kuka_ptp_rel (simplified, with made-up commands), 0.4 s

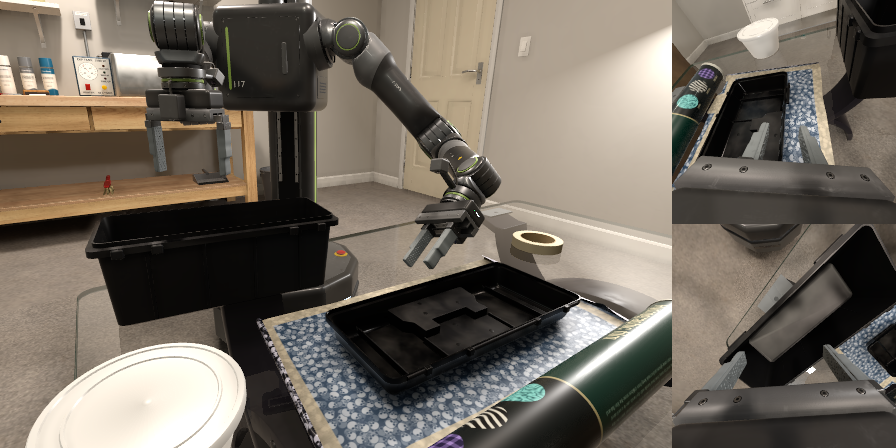R joints 61 -20 58 -4 -116 28, 596 61 231, 0 0 -100, 0 100 0, 110. L joints 5 45 75 -86 50 -87, 553 450 84, 68 -46 -57, -70 -65 -31, 42. Torso joints 440. Camera 1156 429 336, -93 -20 -31, -21 98 1

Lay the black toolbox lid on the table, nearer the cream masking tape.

L: PTP_REL {A1 3.69, A2 -3.96, A3 -7.61, A4 -0.65, A5 0.69, A6 -5.70}
